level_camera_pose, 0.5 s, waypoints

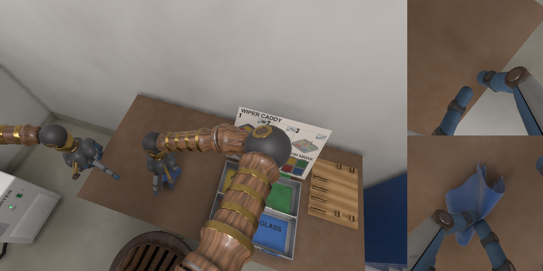R -176 971 345, 0 100 1, -96 0 30, 0, tips 0 -9 179, 116 0 177, 0 10 179, -116 0 177. L -492 924 368, 5 100 7, -56 9 -83, 16, tips 0 18 179, 146 0 158, 0 -18 179, -146 0 157. Base. Camera 1090, 0 88 48, 100 0 0
R456743336500600501404500530000t500500500i500500500m500500500r500500500 L377731342505600507444509417016t500500500i500500500m500500500r500500500 B500500500

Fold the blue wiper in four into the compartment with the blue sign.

R463726330500600501405500531000t500530478m500458465
